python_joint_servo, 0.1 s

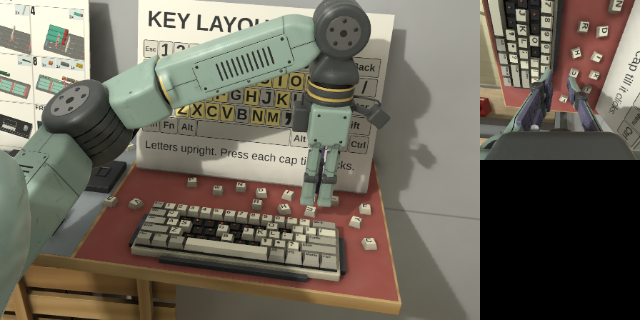R joints 20 112 74 70 73 113 -1, 516 -473 70, -1 1 -100, 99 -11 -1, 24. Torso joints 618. Camera -89 -306 474, 86 -7 -50, -6 -100 4
arm.servo_j([0.349, 1.952, 1.283, 1.228, 1.268, 1.965, -0.016])
arm.gripper.move(0.024)
torso.move(0.618)

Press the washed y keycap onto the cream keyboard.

arm.servo_j([0.472, 1.946, 1.323, 1.052, 1.348, 1.962, 0.336])
